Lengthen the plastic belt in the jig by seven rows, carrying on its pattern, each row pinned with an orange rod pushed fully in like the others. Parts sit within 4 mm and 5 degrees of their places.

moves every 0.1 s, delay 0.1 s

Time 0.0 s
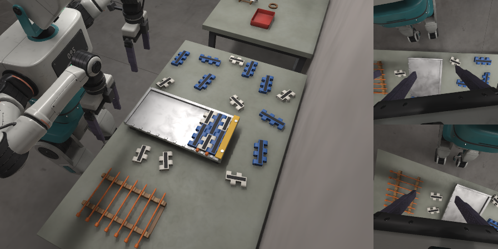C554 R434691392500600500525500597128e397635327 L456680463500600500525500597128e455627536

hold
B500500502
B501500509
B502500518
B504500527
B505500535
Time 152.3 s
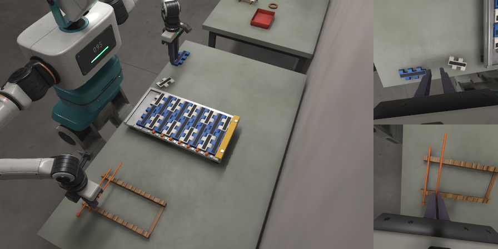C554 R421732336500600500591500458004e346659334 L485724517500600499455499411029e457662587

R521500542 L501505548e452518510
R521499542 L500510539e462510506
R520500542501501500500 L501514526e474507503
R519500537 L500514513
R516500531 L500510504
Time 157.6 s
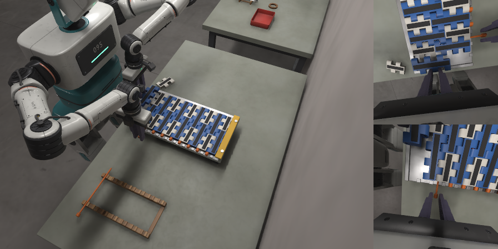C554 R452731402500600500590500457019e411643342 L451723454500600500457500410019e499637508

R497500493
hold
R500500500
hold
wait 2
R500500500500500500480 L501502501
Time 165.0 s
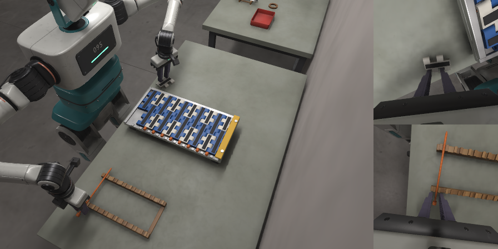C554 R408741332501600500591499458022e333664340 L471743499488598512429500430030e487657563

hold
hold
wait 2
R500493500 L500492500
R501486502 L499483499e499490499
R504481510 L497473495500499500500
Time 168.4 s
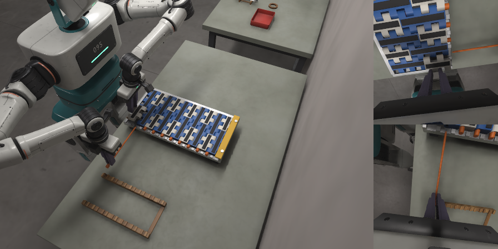C554 R428732375500600500591500458004e370649330 L443725436485599507457500410018e496640489

L501510499
L501509499
L501507500
L500504500500500500511
L500502500
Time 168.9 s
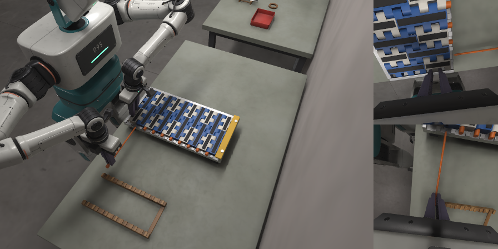C554 R428732375500600500591500458004e370649330 L443730435485599508457500410018e496642488

hold
hold
hold
hold
R501500502 L500492500
R502500504 L500483500
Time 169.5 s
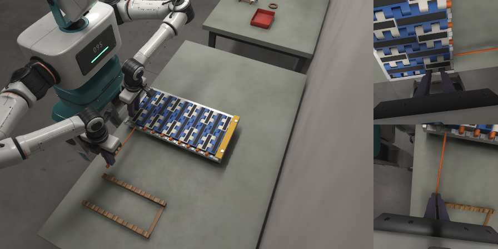C554 R429732375500600500591500457004e370649330 L443730435485598508457500410029e496643488

R503500507 L502472503
R504500509 L506464508500500500507
R505500510 L515467519499500499500
R505500510 L523475530499500498514
R503500507 L527485537499500498500
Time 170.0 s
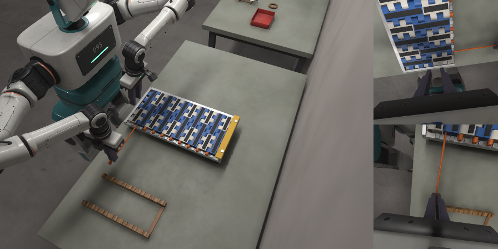C554 R431732379500600500591500457004e375648331 L448714441486599506457499410041e497635497

L530493539500500497507e504496552
L531497541500500497500e501500554
L531497541499500497507e498506557
L531497541499500497500e493507556
L531498541500500497507
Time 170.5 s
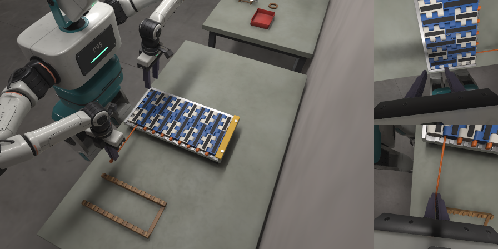C554 R431732381500600500591500458004e377647331 L464710463491600503457499409057e498635528

L531497540500500497500
L532497540500500497507
R500500500499500500500 L532497541500500497500
L531497541500500496506
L529497538500500496500
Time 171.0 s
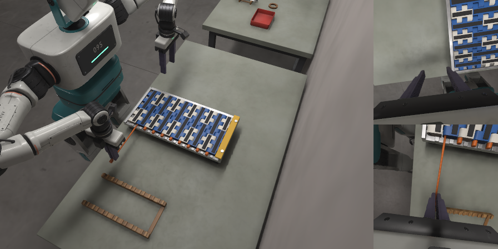C554 R431732381500600500591500457004e377647331 L481708486496600501458499409078e488643558

L526498534500500497503
L521498525500500498500
L514499517
L507499508
L502500503
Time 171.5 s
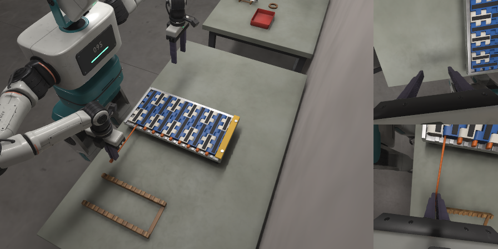C554 R431732381500600500591500458004e377647331 L492707500499600500458499409080e477651573

hold
hold
R503500506
R507500513
R510500521
R513500527
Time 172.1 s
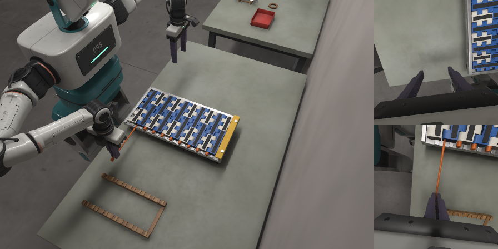C554 R432732383500600499590500457004e381646331 L492707501500600500458500409080e477651573

R514500529e538491510
R515500530e538492512
R515499530e537493515
R515500530
R515500529
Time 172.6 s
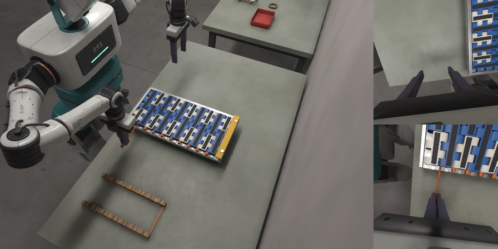C554 R441732401500600499590500457004e407642340 L492708501500600500457500409080e477651573

R513500528
R511499523
R508499516501500499515
R504500508
R501500503
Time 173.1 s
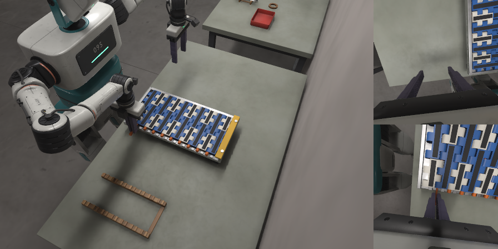C554 R446732413500600499590500457004e418642347 L492707501500600500457500409080e477651573

hold
R500500500
hold
R500500499
R497500495
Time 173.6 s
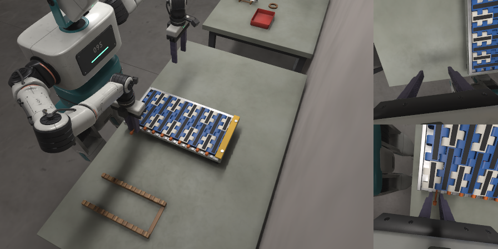C554 R446732413500600500590500457019e418642347 L492707501500600500458500409080e477651573

R494500489
R492499483
R490499479
R491499481e479497489
R493500486e485497493
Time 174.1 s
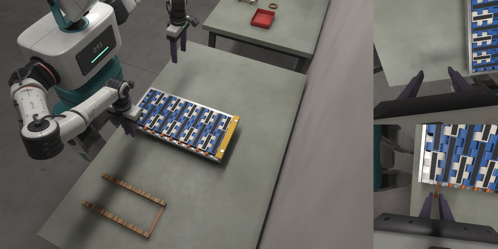C554 R443731406501600500590500457019e410642342 L492707501500600500458500409080e477651573

R496500493e493500497
hold
R500500500
hold
R500500500500500500480
hold
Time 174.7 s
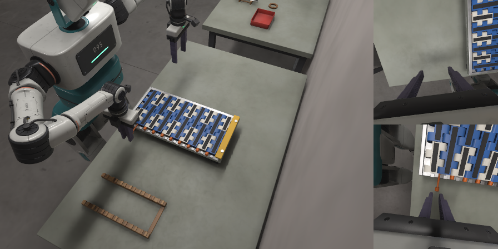C554 R441731403500600500591500457019e406642340 L492707501500600500458500409080e477651573

hold
hold
R501500501
R503500506
R506500511
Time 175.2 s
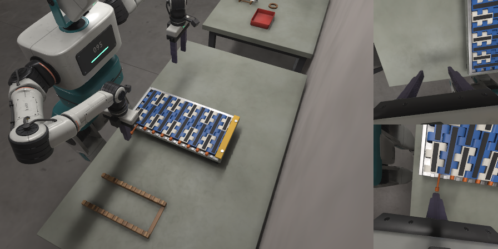C554 R441731403500600500591500457000e406642340 L492707501500600500458500409080e477651573

R509500517
R510500520
R509499518
R507500514
R504500509
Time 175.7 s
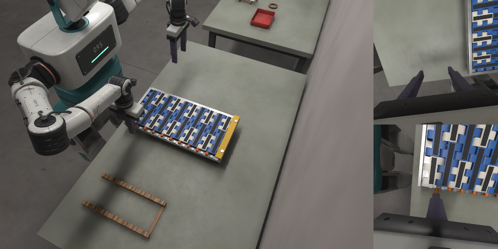C554 R446731412500600500590500457000e417642347 L492707501500600500458500409080e477651573

R502500504
R501500501500500500500
R499500499
R496499493
R492497484500500500519
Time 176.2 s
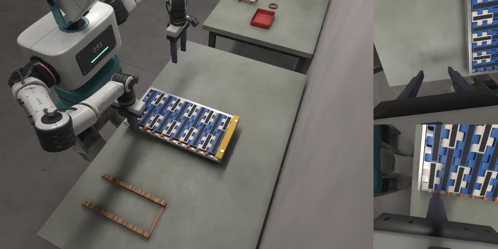C554 R446731414500600500590500457000e418642348 L492707501500600500458500409080e477651573

R487490473
R483481465500500500540e454492477
R481473462500500500540e447490479
R481468462500500501540
R482467464500500501540
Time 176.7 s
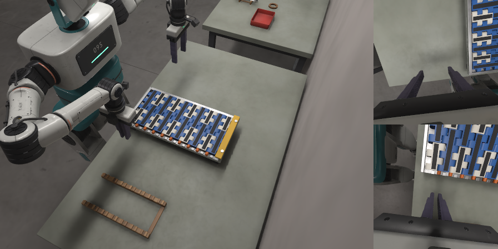C554 R439723398501600500590500457023e398639337 L492707501500600500458500409080e477651573

R484470467499500501539
R487477474
R492485483
R496493492
hold
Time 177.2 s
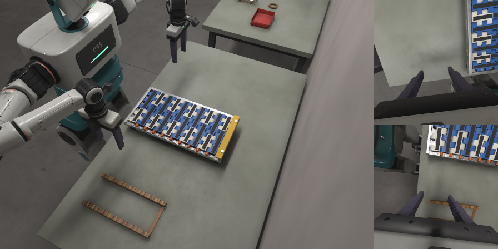C554 R432709383500600500590500457080e376640332 L492707501500600500458500409080e477651573

hold
R500500500500500500500
hold
hold
hold
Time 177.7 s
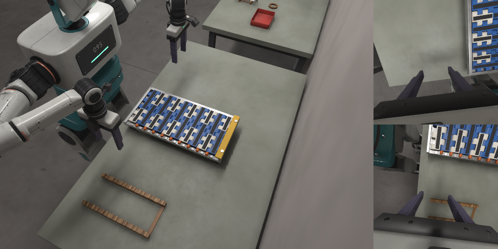C554 R432709382500600500590500457080e375640332 L492707501500600500458500409080e477651573

hold
hold
hold
hold
hold
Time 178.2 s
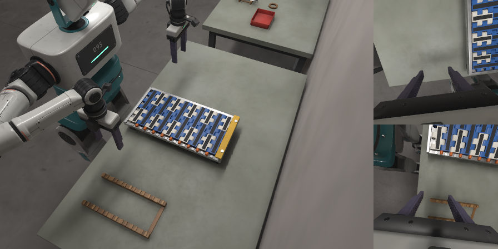C554 R432709382500600500590500457080e375640332 L492707501500600500458500409080e477651573

hold
hold
hold
hold
hold
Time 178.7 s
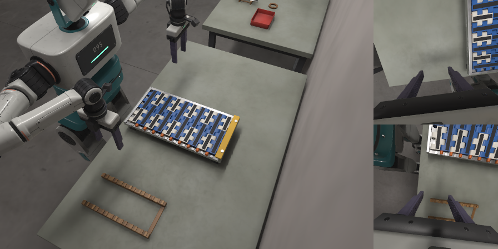C554 R432709382500600500590500457080e375640332 L492707501500600500458500409080e477651573

done
